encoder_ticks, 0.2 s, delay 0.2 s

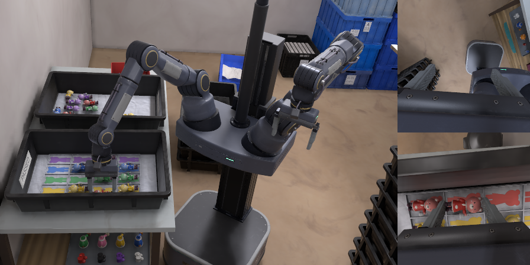R joints 0 51 -16 82 8 34 -53, 594 -247 55, 22 17 -96, 60 -80 0, 70. L joints -17 -13 -11 103 -22 91 6, 300 301 375, 0 0 -100, 0 -100 0, 110. Torso joints 518. Base. Camera 1458 532 1184, -73 -35 -59, -50 86 9
2047,2628,1867,2979,2134,2439,1442,70,1854,1903,1923,3224,1794,3088,2119,110,518,0,0,2048

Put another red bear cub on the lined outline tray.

2067,2660,1881,2979,2138,2401,1430,81,1854,1903,1923,3224,1794,3088,2119,110,518,0,0,2048
